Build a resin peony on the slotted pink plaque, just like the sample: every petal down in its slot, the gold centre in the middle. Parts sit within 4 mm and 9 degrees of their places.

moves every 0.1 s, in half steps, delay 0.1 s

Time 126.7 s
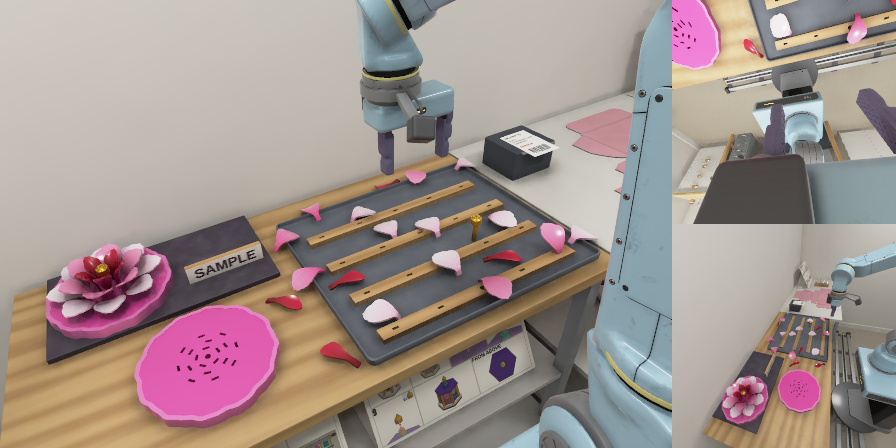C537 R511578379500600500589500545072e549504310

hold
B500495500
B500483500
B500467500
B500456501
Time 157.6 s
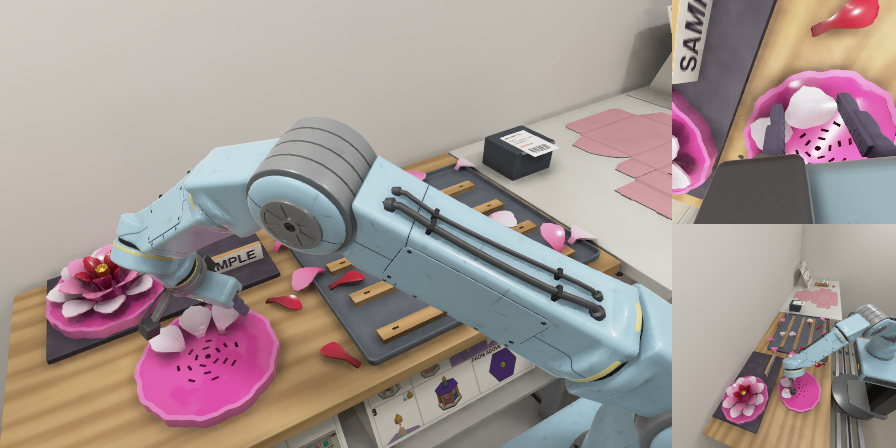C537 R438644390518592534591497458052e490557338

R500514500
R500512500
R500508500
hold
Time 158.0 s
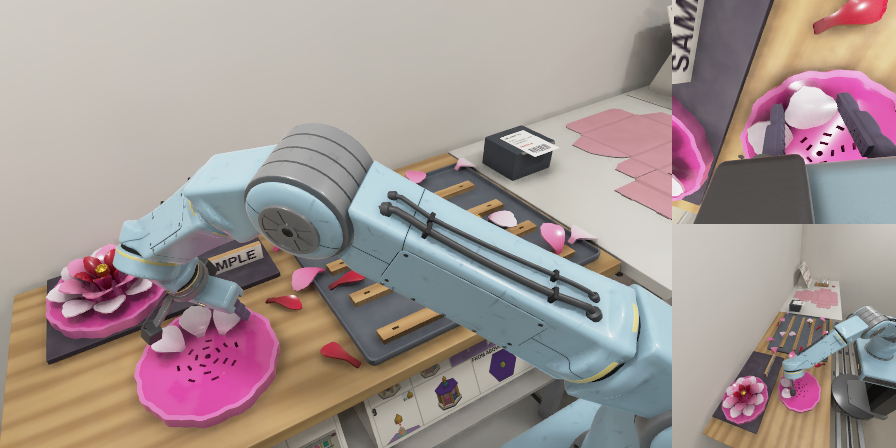C537 R438647390518592534591497458052e490559338

hold
R500500500500500500514
R500500500500500500506
hold
hold
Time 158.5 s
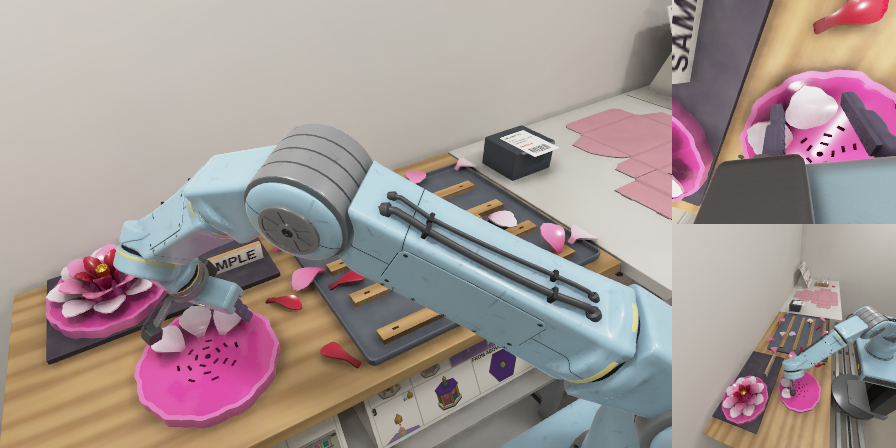C537 R438647390518592534591497458059e490559338

R500498500
R497494500
R496486498
R496476496e508486503
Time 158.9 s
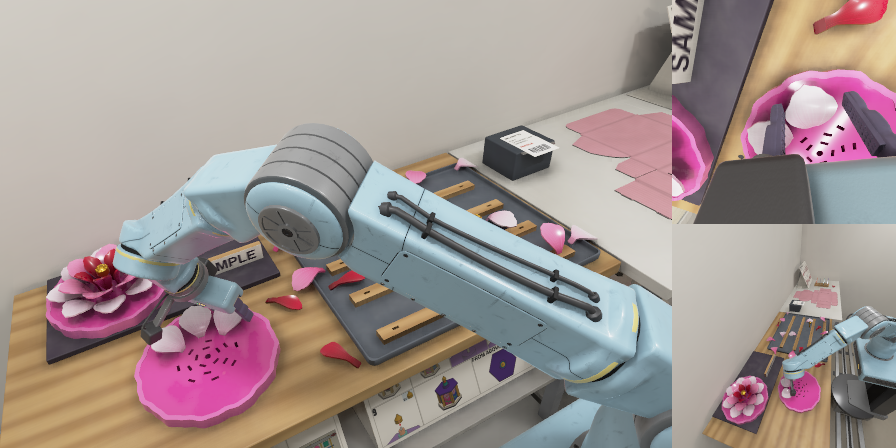C537 R438646390518592534591497458058e490559338

R501466499497496500500
R510460505493490498500
R519464512487482495500
R527474518483476494500
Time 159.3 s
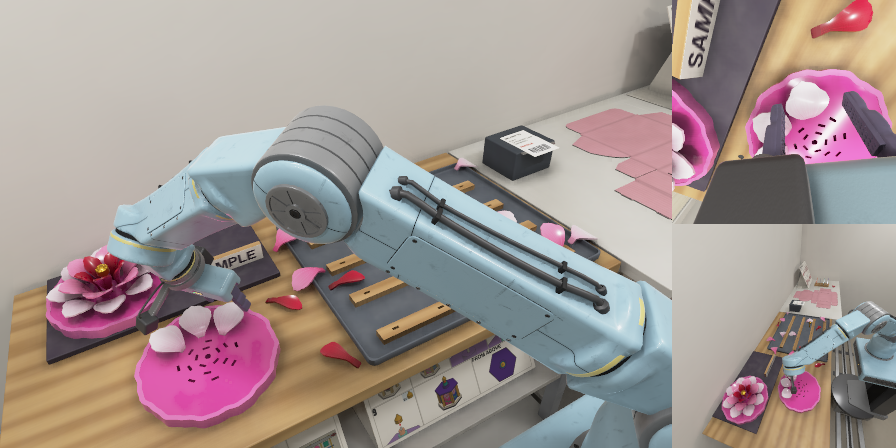C537 R438640390518593532592496461058e493554339

R536484527480474493500
R544488536480472493500
R555488545482470495500
R563490551480470496500
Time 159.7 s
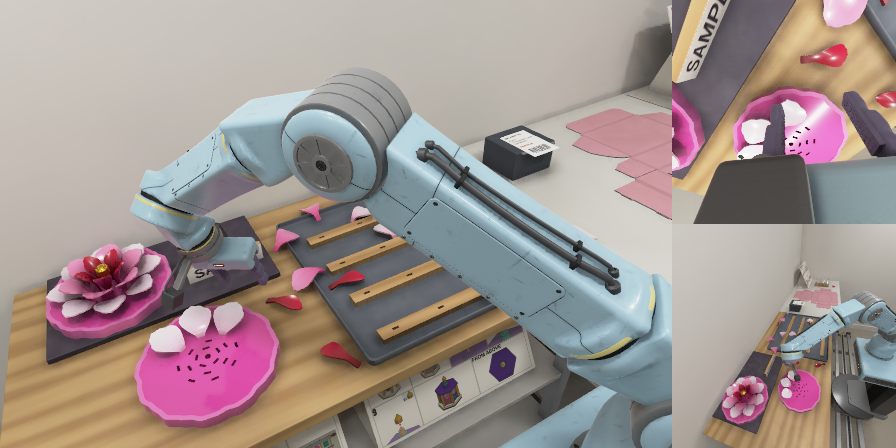C537 R447635397517596522598487484058e502547350

R569492558480470496500
R575496564482470498500
R579496566480470499500
R582496566480472499500
